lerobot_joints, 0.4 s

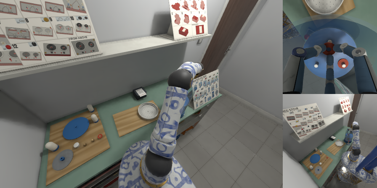R joints 48 39 -23 72 28 82 -13, 356 -425 1080, 15 25 -96, 50 -86 -14, 21, tips 0 -19 146, 15 9 145, -16 10 145. Torso joints 593. Base. Camera 11 109 1622, 63 -36 -69, -50 -87 0
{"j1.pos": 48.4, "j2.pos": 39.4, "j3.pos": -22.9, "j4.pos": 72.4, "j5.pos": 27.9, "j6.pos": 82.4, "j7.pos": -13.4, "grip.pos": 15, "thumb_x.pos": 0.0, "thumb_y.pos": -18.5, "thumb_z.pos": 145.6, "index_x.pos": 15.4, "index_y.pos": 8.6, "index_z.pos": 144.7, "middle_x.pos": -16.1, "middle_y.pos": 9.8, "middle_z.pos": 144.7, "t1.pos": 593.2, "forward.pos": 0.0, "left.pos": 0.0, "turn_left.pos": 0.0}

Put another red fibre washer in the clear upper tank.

{"j1.pos": 47.4, "j2.pos": 38.8, "j3.pos": -22.8, "j4.pos": 73.8, "j5.pos": 27.9, "j6.pos": 81.2, "j7.pos": -12.9, "grip.pos": 4, "thumb_x.pos": 0.0, "thumb_y.pos": -16.0, "thumb_z.pos": 144.2, "index_x.pos": 11.2, "index_y.pos": 6.5, "index_z.pos": 142.8, "middle_x.pos": -11.9, "middle_y.pos": 7.1, "middle_z.pos": 142.8, "t1.pos": 593.2, "forward.pos": -0.2, "left.pos": 0.0, "turn_left.pos": 0.0}
